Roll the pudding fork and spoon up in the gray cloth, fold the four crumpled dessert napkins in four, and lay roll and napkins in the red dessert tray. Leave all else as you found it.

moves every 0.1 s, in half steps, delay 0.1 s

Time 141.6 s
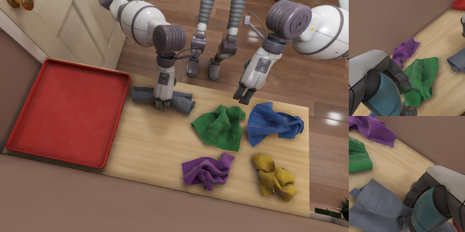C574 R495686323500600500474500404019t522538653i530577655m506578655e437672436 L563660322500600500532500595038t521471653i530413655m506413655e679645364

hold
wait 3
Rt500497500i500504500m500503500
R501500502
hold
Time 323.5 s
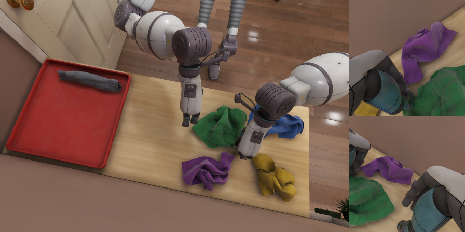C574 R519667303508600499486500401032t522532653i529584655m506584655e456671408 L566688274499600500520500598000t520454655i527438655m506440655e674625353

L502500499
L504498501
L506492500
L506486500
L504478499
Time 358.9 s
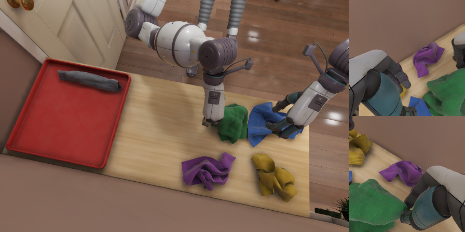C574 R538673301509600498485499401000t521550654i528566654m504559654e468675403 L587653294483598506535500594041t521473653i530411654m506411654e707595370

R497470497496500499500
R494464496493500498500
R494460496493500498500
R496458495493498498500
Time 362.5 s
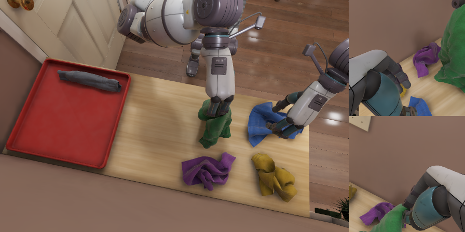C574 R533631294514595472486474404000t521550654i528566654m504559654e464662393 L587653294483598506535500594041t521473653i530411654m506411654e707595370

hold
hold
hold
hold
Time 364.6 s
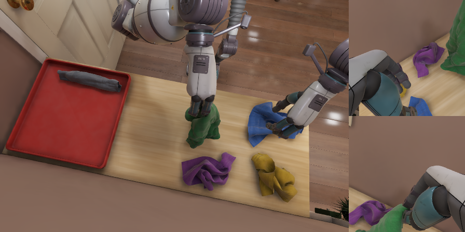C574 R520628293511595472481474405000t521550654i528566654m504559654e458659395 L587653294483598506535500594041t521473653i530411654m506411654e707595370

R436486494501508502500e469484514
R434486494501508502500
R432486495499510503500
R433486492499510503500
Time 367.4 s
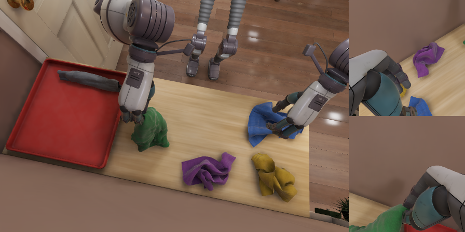C574 R478636289493598479462478410000t521550654i528566654m504559654e442654406 L587653294483598506535500594041t521473653i530411654m506411654e707595370

R515538501505500502500
R518536502
R523536504503498501500
R527536505504500501500
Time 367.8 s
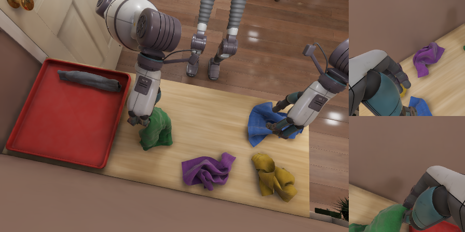C574 R481644290491598482462480410000t521550654i528566654m504559654e443656407 L587653294483598506535500594041t521473653i530411654m506411654e707595370

R532536505504500501500
R534536507504498501500
R537534508
R539534507503498501500
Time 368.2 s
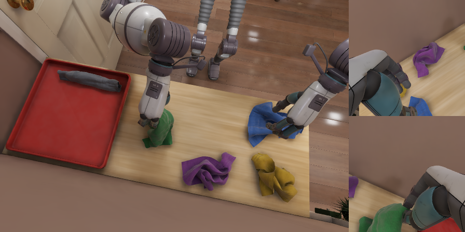C574 R487651291491598485463482409000t521550654i528566654m504559654e446660407 L587653294483598506535500594041t521473653i530411654m506411654e707595370

R541534508503498501500
R541534508504498501500
R541532508504498501500
R541530508504498501500
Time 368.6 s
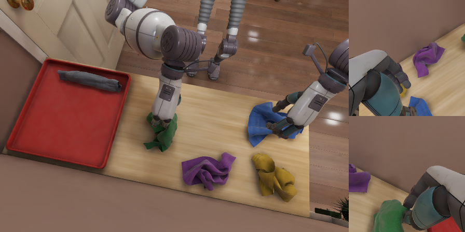C574 R495658293490599487464484408000t521550654i528566654m504559654e450664407 L587653294483598506535500594041t521473653i530411654m506411654e707595370

R541530508e514510497
R541530508504496501500e514510497
R539528509e516512496
R541528508504498501500
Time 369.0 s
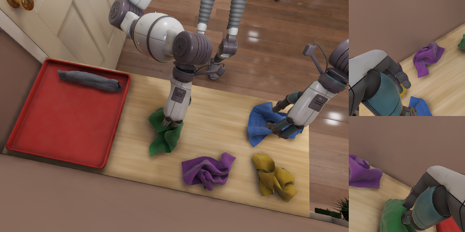C574 R505665295490599489466486407000t521550654i528566654m504559654e454667406 L587653294483598506535500594041t521473653i530411654m506411654e707595370

R544528509504498501500
R548528508504496501500
R548530510504496501500
R548528510504496501500
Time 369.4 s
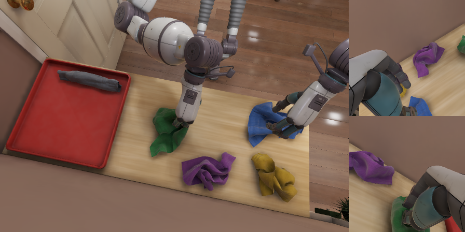C574 R513670296490599491468489406000t521550654i528566654m504559654e458669405 L587653294483598506535500594041t521473653i530411654m506411654e707595370

R548526510504498501500
R548526508506498500500
R548524508506496498500e522508490
R543522508504496499500
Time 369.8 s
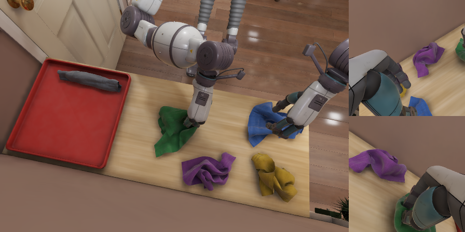C574 R523676298490599495470492405000t521550654i528566654m504559654e464673403 L587653294483598506535500594041t521473653i530411654m506411654e707595370

R539520507
R534516507503498501500
R528514507504498501500
R521510505
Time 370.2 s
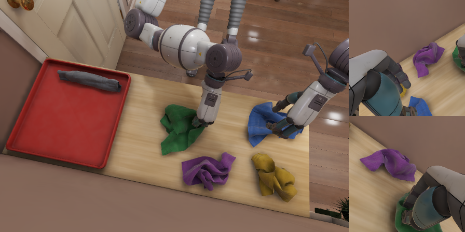C574 R530679300490599497472494404000t521550654i528566654m504559654e468674402 L587653294483598506535500594041t521473653i530411654m506411654e707595370

R511506502
R504502501
hold
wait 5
R507500502
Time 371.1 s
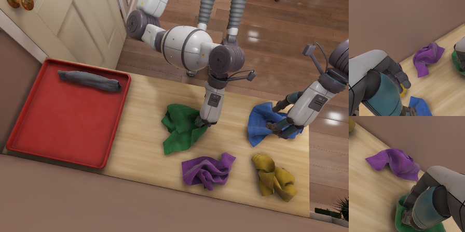C574 R532680300490599498472495404000t521550654i528566654m504559654e470675401 L587653294483598506535500594041t521473653i530411654m506411654e707595370

R515500501500498500500
R524500502
R524500502
R524500502
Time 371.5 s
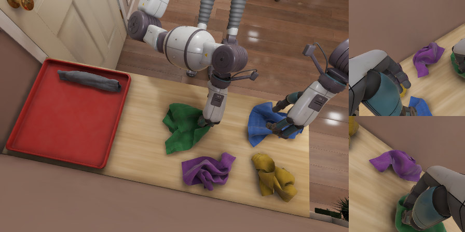C574 R536680301490599497473495404000t521550654i528566654m504559654e471675400 L587653294483598506535500594041t521473653i530411654m506411654e707595370

R522500501t505535484i501478490
R517500500t504526489i501484493m503495496
R512498498t501512496i501492498m502500499
R510496498t500498499i501502500m502509500
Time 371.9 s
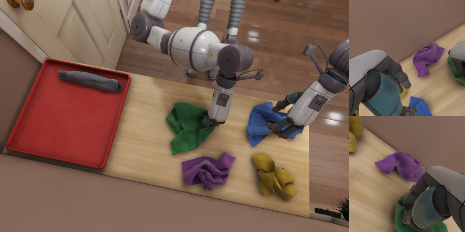C574 R539681301490599497473495404000t522550654i529566654m505560654e474676399 L587653294483598506535500594041t521473653i530411654m506411654e707595370

R510494498t499500499i501500500m501506500
R510492498t499497500i500502500m501509501
R509490497i500502500m500504501
R508492499t500494500i500505499m500505500
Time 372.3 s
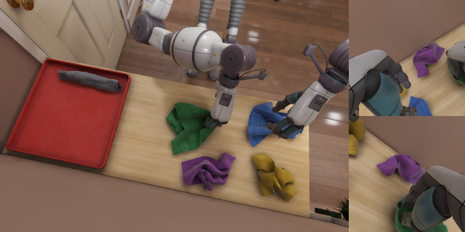C574 R541679300490599497473495404000t521548653i530568655m506569654e476676398 L587653294483598506535500594041t521473653i530411654m506411654e707595370

R506494500t500498500i500502500m500501500
R504494501t500496500i500504500m500504500
R504494499t500494500i500506500m500506500
Rt500491500i500509500m500509500
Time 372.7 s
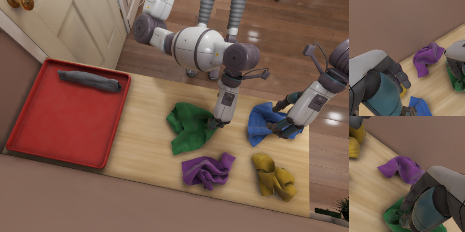C574 R543677300490599497473495404010t521543653i530573654m506574654e477675396 L587653294483598506535500594041t521473653i530411654m506411654e707595370

Rt500489500i500511500m500511500
Rt500488500i500512500m500511500
Rm500508500
Rm500505500
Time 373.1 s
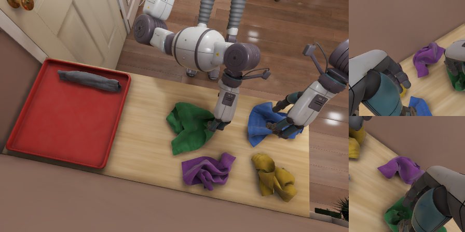C574 R543677300490599497473495404033t521531653i530585654m506585654e477675396 L587653294483598506535500594041t521473653i530411654m506411654e707595370

hold
R500494500t501498500i500501500
R498484501501498497500m500501500e493490494
R498472501501498496500
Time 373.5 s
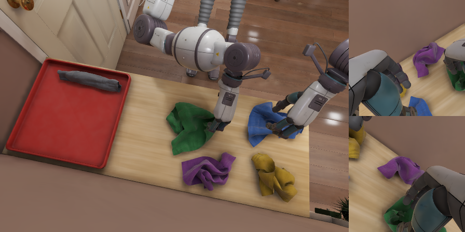C574 R543677300490599498473495404040t521528653i530588654m506588654e477675396 L587653294483598506535500594041t521473653i530411654m506411654e707595370

R496464499501498496500
R496458499501498496500
R494454500502498495500
R494454500502498495500
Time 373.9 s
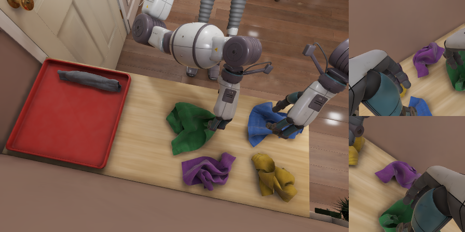C574 R542669300493600498474496403041t522527653i530589654m506589654e477672394 L587653294483598506535500594041t521473653i530411654m506411654e707595370

R494454500502498495500
R494456500502498495500
R494460500502498495500
R494468500501496496500e492484490
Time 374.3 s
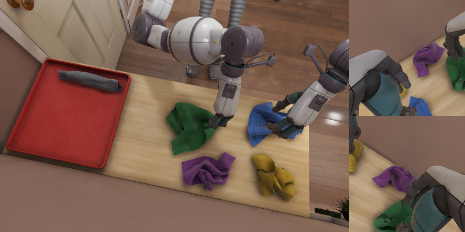C574 R541660301497600499475499403041t522527653i530589654m506589654e477669391 L587653294483598506535500594041t521473653i530411654m506411654e707595370

R492474501501496496500
R490482502501498496500 L498500501
R485488501501498496500 L496500501
R482492502501496496500 L494500500
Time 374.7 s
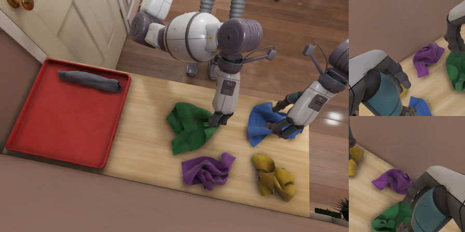C574 R540655301500600500477500403041t522527653i530589654m506589654e475667390 L587653294483598506535500594041t521473653i530411654m506411654e707595370

R475494503 L489500500
R467494504499496496500 L484498502
R461494504499494496500 L479498501
R455494504501494496500 L474498503
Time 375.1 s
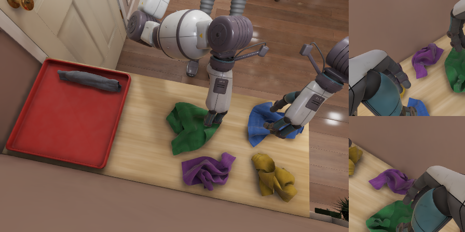C574 R534654301503600499480500402041t522527653i530589654m506589654e472667392 L584653294483598506535500594041t521473653i530411654m506411654e706596369

R451496505501494496500 L471498502
R446496505501494496500 L469498503500502500500
R443496506499494498500 L467498504
R441494507499494498500 L463498505e476494481
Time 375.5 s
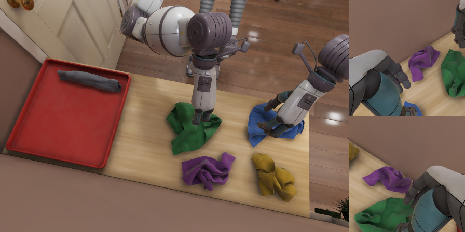C574 R524653302506600500485501401041t522527653i530589654m506589654e465668397 L579653294483598506536500593041t521473653i530411654m506411654e702596366

R437496508501494496500 L461498504
R433496508501494496500 L458496502499502498500
R432498506501494496500 L459500504
R432498506499492498500 L458498502
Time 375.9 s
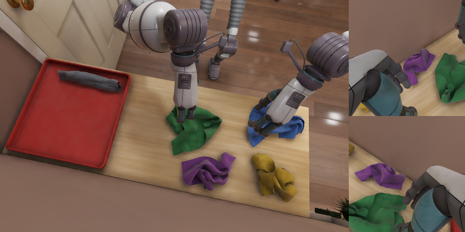C574 R511652304508600500489501401041t522527653i530589654m506589654e457667403 L571652295484599507537500593041t521473653i530411654m506411654e697595361

R433498508499492498500 L458498502
R433496508499494496500 L456496503500502500500e469496479
R433498508499494496500 L459496504e472494481
R433498508499494496500e459490534 L459496504e470494481
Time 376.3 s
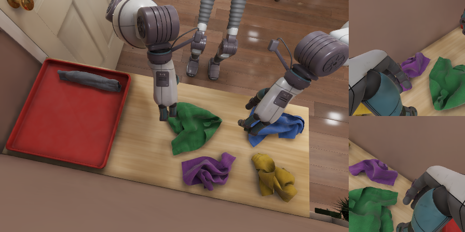C574 R498651305510599500494500400041t522527653i530589654m506589654e449666411 L562652296484599507538500593041t521473653i530411654m506411654e690595357

R434498507501494497500 L461500504e472500482
R437494504499494498500 L460496502498502501500e470498483
R443500506499494498500 L463498503e469500484
R447500507499496498500 L465498504e471498485
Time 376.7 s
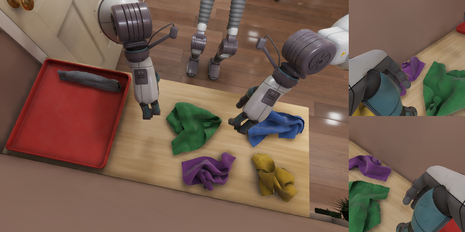C574 R485651306512599500499500400041t522527653i530589654m506589654e442664417 L554651296484599506538500592041t521473653i530411654m506411654e684595353

R449498506499496498500 L469496503
R455500504501496497500 L472502504
R458498502499496498500 L475498501500502500500
R465500502 L479500501
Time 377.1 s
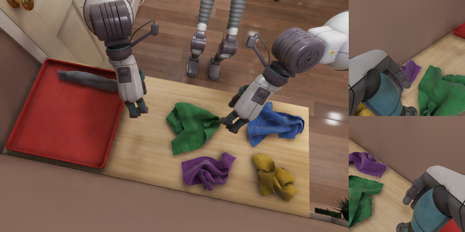C574 R475651308513599500502500400041t522527653i530589654m506589654e437663422 L548651297484599506538500592041t521473653i530411654m506411654e678594350

R472500504500498500500 L484498502
R484498502 L488498502
hold
R498500501
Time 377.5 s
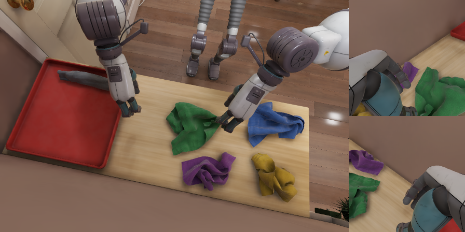C574 R470651308514599500503500400041t522527653i530589654m506589654e435662424 L545651297485599507539500592041t521473653i530411654m506411654e675595349

hold
hold
L494504500501504497500i500501500
L487508498504508494500
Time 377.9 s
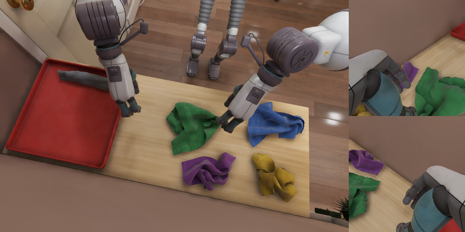C574 R470651308514599500503500400041t522527653i530589654m506589654e435662424 L545651297484599507539500592041t521473653i530411654m506411654e675595349

L482510496505512492500
L477510496505514492500m500501500
L477512496505516490500t500497500i500502500e460488485
L473512497506516487500t500499500i500501500
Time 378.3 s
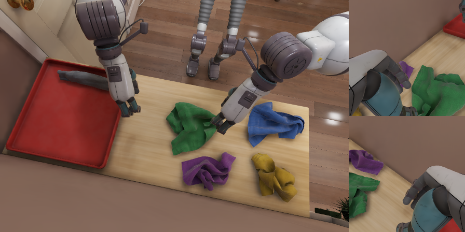C574 R470651308514599500503500400041t522527653i530589654m506589654e435661424 L541653297491599511547494588041t521473653i530411654m506411654e671594347

L473512495508518486500t500497500i500502500m500501500
R500500500 L468514495508520486500t500501500i500499500m501500500
L468516495508520486500i499500500m500501500
L468516495508520486500t500501500i499500500m499500500
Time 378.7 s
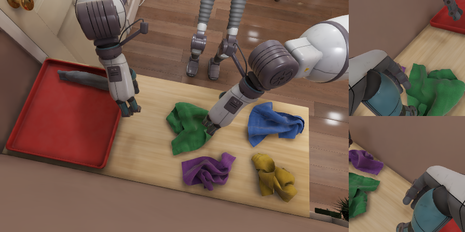C574 R470651308513599500503500400041t522527653i530589654m506589654e435661424 L535656296504598517558484580039t521471653i530412654m506412654e658592343

L466516495510522486500i500501500m500501500
L464516496509522484500t500499500
L464518494507522485500t500497500i501502500
L466518493507522485500t500499500i500501500e430496489
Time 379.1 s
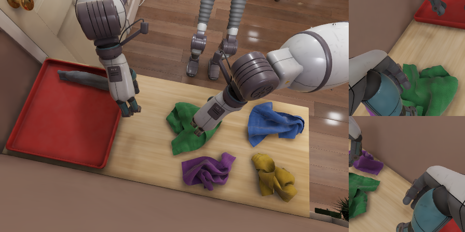C574 R470651308513599500503500400041t522527653i530589654m506589654e435661424 L530659295516596522566473570038t521471653i530413654m506413654e648593340

L466518495509522484500t500498500i500501500m500501500
L466516495509522484500t500494499i500504499m500503499
L467520497508522486500t500500501i500499500m500501500
L466520495508520486500t500501500i500499500
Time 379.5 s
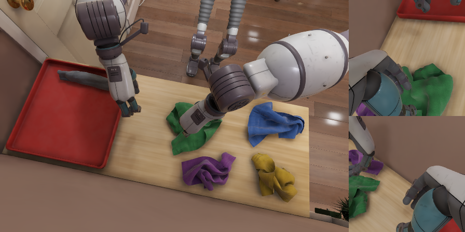C574 R470651308513599500503500400041t522527653i530589654m506589654e435661424 L523662294529592524573462557032t521467653i530416654m506415654e634593338

L469520496508520486500i500498501
L469520496506518487500t500501500
L473520497504518488500i500501500
L476520498504516488500
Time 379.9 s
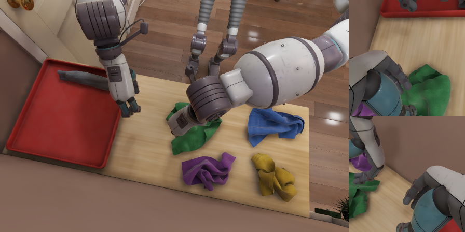C574 R470651308513599500503500400041t522527653i530589654m506589654e435661424 L517667294542587524576451544035t521470653i530414655m506414654e616596339

L478520497505514490500m500501500
L480520497505512492500t500499500
L484520497504510492500t500496500i500502500
L487518498502508493500t500499500i500501500
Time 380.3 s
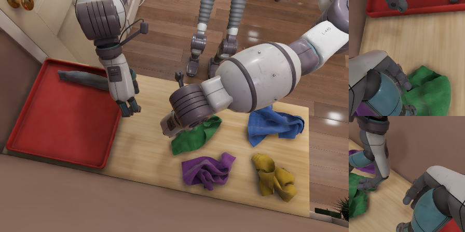C574 R470651308513599500503500400041t522527653i530589654m506589654e435661424 L514670293549584524576445536034t521469653i530415654m506415654e607598340

L491518499501506496500t500497500i500502500m500501500e472502504
L494518500501504497500t500501500i500499500
L498518501
L500520500i500499500
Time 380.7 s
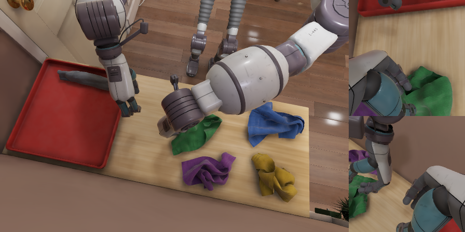C574 R470651308514599500503500400041t522527653i530589654m506589654e435661424 L512674293553582523575443532030t521467653i530416654m506416654e601599341

L500522500
L500522500
L498522501
L500520500
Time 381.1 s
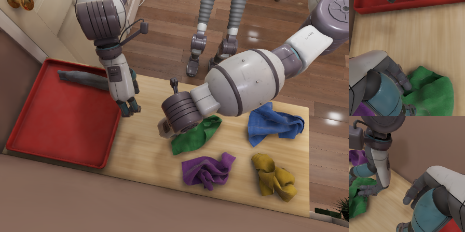C574 R470651308514599500503500400041t522527653i530589654m506589654e435661424 L512678293553582523575443532032t521468653i530415654m506416654e601602341

L500520500
L500518500
L500516500
L500512500
